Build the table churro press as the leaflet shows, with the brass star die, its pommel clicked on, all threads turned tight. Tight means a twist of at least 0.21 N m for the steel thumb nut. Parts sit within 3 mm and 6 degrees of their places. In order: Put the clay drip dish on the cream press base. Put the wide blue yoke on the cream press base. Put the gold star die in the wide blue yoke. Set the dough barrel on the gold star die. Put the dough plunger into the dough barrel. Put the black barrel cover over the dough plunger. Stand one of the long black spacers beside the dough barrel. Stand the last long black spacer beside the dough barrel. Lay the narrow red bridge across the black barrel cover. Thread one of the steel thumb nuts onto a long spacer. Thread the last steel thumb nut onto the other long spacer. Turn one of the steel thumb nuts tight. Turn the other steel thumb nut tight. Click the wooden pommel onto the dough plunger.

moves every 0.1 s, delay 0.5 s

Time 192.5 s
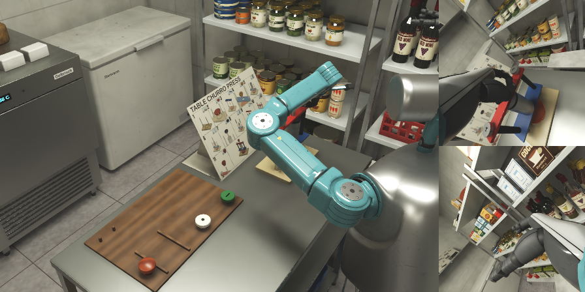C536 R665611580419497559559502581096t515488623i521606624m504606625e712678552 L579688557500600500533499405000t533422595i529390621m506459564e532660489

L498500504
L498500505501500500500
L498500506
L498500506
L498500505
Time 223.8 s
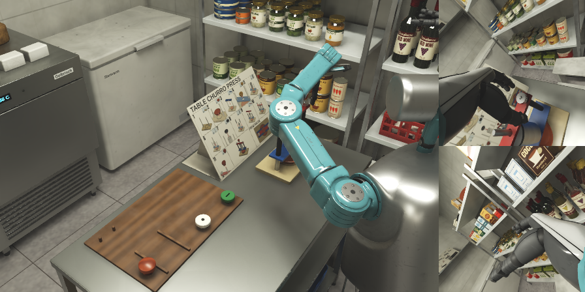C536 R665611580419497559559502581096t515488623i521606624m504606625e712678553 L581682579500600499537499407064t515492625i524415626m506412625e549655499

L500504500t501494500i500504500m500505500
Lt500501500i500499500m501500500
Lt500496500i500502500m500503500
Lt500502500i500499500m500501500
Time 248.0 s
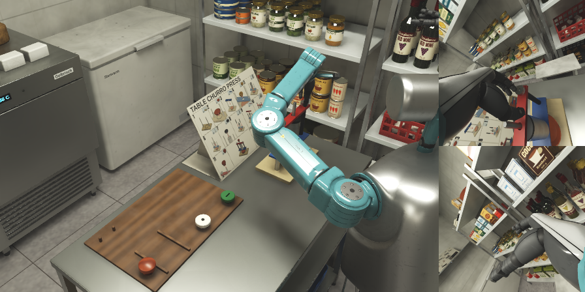C536 R665611580419497559559502581096t515488623i521606624m504606625e712678552 L577682569500600501496501400041t516481625i524425626m506425625e534660491

L487504466500498500500
L492507474
L497510487499499500500
L499512496
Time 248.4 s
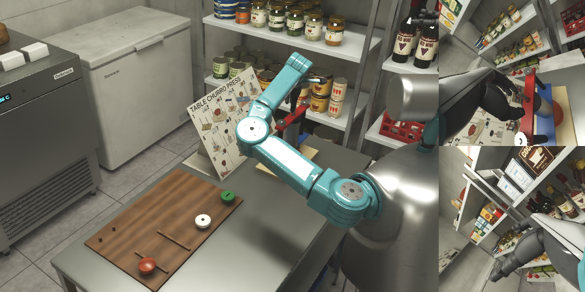C536 R665611580419497559559502581096t515488623i521606624m504606625e712678552 L563682561500600501503501400041t516481625i524425626m506425625e523661482

L500512500
L500509500
L500507500
L500506500
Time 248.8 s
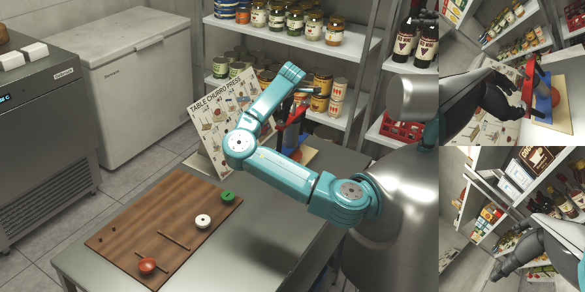C536 R665611580419497559559502581096t515488623i521606624m504606625e712678552 L556683548500600501506501400041t516481625i524425626m506425625e514664471

L500504500
hold
hold
hold
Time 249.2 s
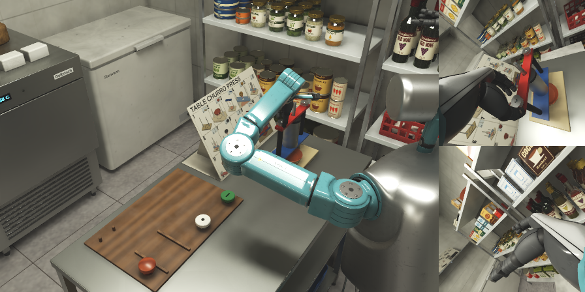C536 R665611580419497559559502581096t515488623i521606624m504606625e712678552 L556688547500600501506501400041t516481625i524425626m506425625e513666469

Lt500495500i500505500m500505500
hold
Lt500495500i500506500m500505500
Lt499495500i500506500m500505500
Lt499496500i500506500m500505500
Lt500496500i500506500m500505500
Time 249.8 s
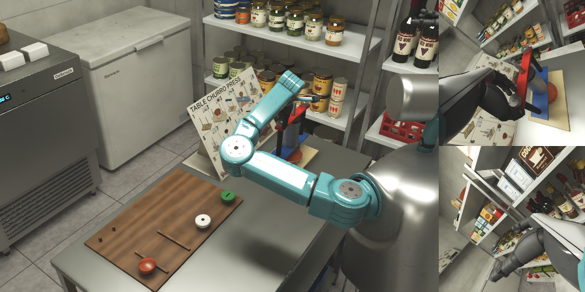C536 R665611580419497559559502581096t515488623i521606624m504606625e712678552 L556689546500600500506500400041t516481625i524425626m506425625e513667469

Lt500500499i500506500m500506500
Lt500498499i500501499m500501499
Lt501486497i499506498m500506497
Lt502474492i498511496m499511495
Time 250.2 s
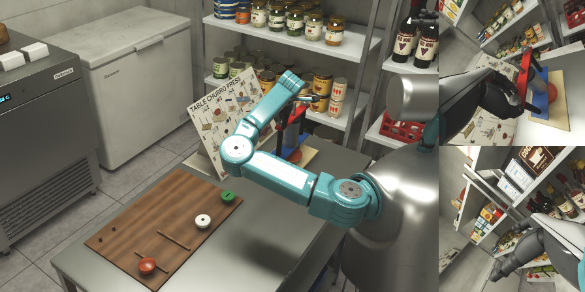C536 R665611580419497559559502581096t515488623i521606624m504606625e712678552 L556689546500600500506500400030t516476625i524431626m506431625e513667469

Lt503467488i498515495m499515494
hold
L500500500500503500500t504469488i497516494m500516493
L500500500500507500500
L500500500500511500500e498500496
L500500500500512500500
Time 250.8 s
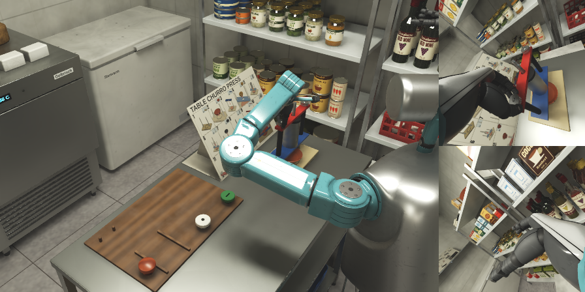C536 R665611580419497559559502581096t515488623i521606624m504606625e712678552 L556689546500600500506500400022t515472624i524437625m506435625e513667469

L500499500500511500500
L500499500500510500500
L501500500500510500500
L501500500500509500500t499469487m499514494
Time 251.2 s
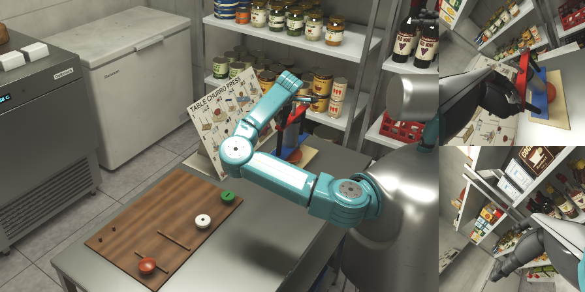C536 R665611580419497559559502581096t515488623i521606624m504606625e712678552 L555689546500600500500500400021t516472624i523437625m506435625e513668469

L501500500500508500500
L502500500500507500500t496469487m500513494
L501499500500505500500
L501499500500504500500
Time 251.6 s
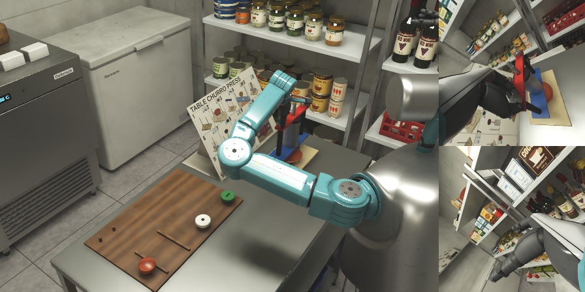C536 R665611580419497559559502581096t515488623i521606624m504606625e712678552 L555689547500600500484500401021t519472624i523437625m506436625e512668468

L502500500500503500500t494470488
L502500499500503500500
L502500499500503500500
L501500500500503500500
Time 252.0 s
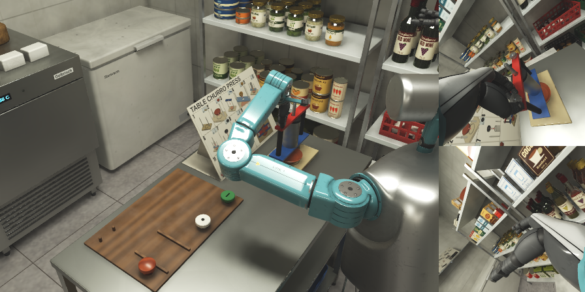C536 R665611580419497559559502581096t515488623i521606624m504606625e712678552 L555689547500600500474500403020t520471624i523436625m505437625e512669467

Lt493470487
hold
Li499514495
hold
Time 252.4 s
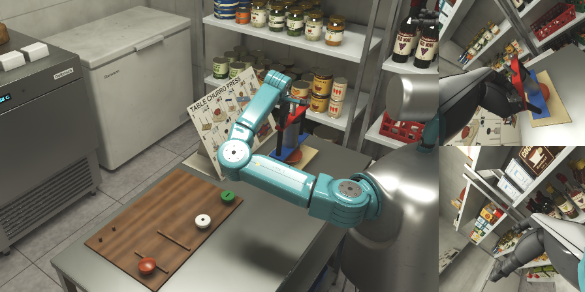C536 R665611580419497559559502581096t515488623i521606624m504606625e712678552 L555689547500600500471500404020t520472624i523436625m506436625e512670468

hold
L500500500t494470488i498512496m499515494
hold
hold
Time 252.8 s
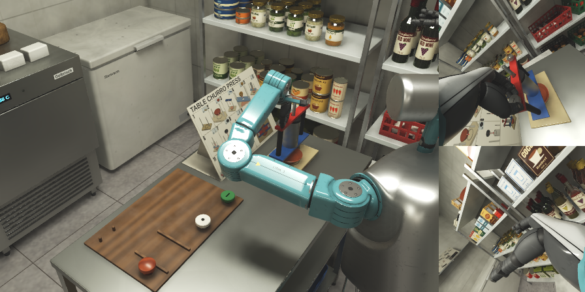C536 R665611580419497559559502581096t515488623i521606624m504606625e712678552 L556689546500600500469500405020t518471624i523438625m507436625e512670468

hold
Lt498473490i498509497m500514494
Lt497487497i499504499m500507498
Lt500501500i500499500m500500501
Li500499500m500499500
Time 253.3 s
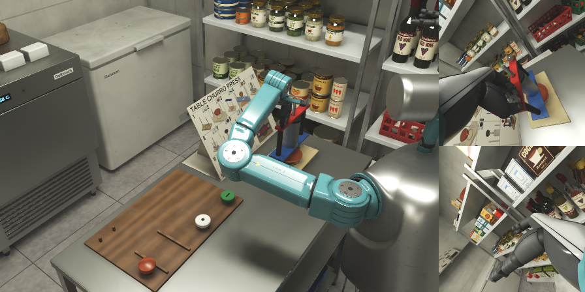C536 R665611580419497559559502581096t515488623i521606624m504606625e712678552 L556689546500600500469500405019t517471624i524440624m506435625e512670468

Lt500501500i500498500m500498500
Lt499501499i500498499m500498499
Lt499503500i500496500m500496500
Lt498508500i500489501m500492500
Li499489501m500494500
Lt498504500i499492500
Lt499501500m501499500
Lm501500500
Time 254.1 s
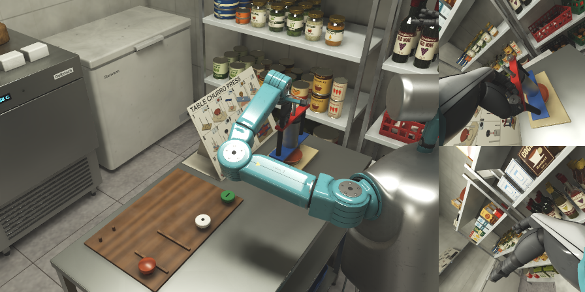C536 R665611580419497559559502581096t515488623i521606624m504606625e712678552 L556689546500600500469500405024t517474624i525437625m506433626e512670468

hold
hold
L499500500500496500500
L498500501500491500500
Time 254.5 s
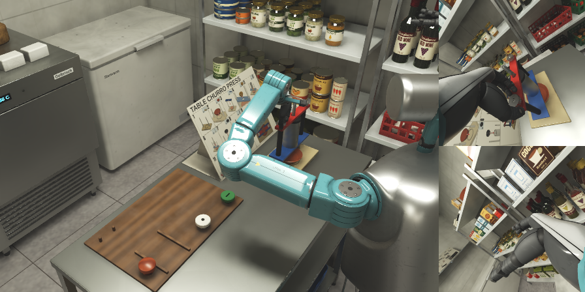C536 R665611580419497559559502581096t515488623i521606624m504606625e712678552 L556689546500600500469500405040t516481624i524427625m506426625e512670468

L498499501500486500500
L499499500500483500500
L500499499500482500500
L500500500500482500500
L500500500500482500500
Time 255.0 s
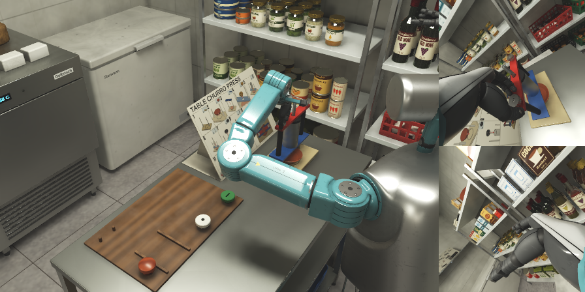C536 R665611580419497559559502581096t515488623i521606624m504606625e712678552 L556689546500600500471500404040t515481624i524426625m507426625e512670468

L500500500500483500500
L500500500500483500500
L500500500500483500500
L500499500500485500500
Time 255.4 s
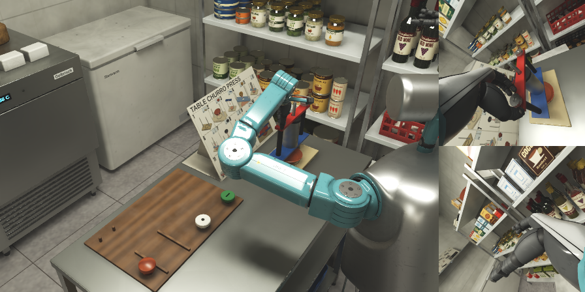C536 R665611580419497559559502581096t515488623i521606624m504606625e712678552 L555689546500600500493500400040t515481624i524426625m507426625e512668468

L500499500500488501500
L499500500500493501500
hold
hold
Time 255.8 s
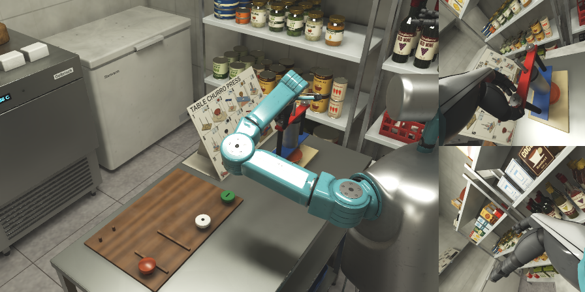C536 R665611580419497559559502581096t515488623i521606624m504606625e712678552 L555689546500600500519500402040t515481624i524426625m507426625e514666470

hold
Lt500495500i500503501m500505500
hold
Li500504500m500505500
